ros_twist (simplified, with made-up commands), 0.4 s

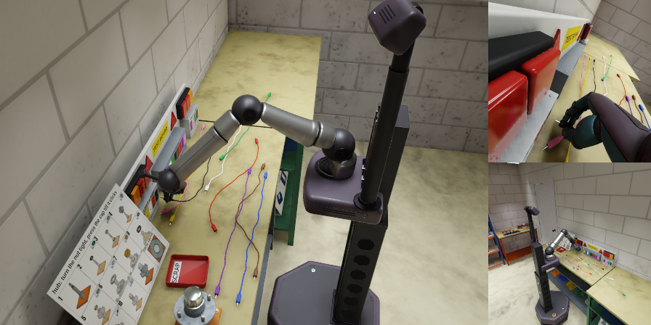R 663 137 919, 25 0 -97, 5 -100 1, 8, tips 14 36 124, 23 58 125, 6 59 124, -10 43 56, -22 42 51. Base. Camera 84 1267 2070, 19 -76 -62, -97 -24 0

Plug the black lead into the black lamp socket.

twist: {linear: {x: 0.023, y: 0.001, z: 0.004}, angular: {x: 0.00, y: 0.16, z: 0.01}}
gripper: {position: 0.000}
thumb: {thumb_x: 0.000, thumb_y: 0.000, thumb_z: 0.000}
index: {index_x: 0.000, index_y: 0.000, index_z: 0.000}
middle: {middle_x: 0.000, middle_y: 0.000, middle_z: 0.000}
ring: {ring_x: 0.000, ring_y: 0.000, ring_z: 0.000}
little: {little_x: 0.000, little_y: 0.000, little_z: 0.000}
cmd_vel: {linear: {x: 0.000, y: 0.000}, angular: {z: 0.000}}
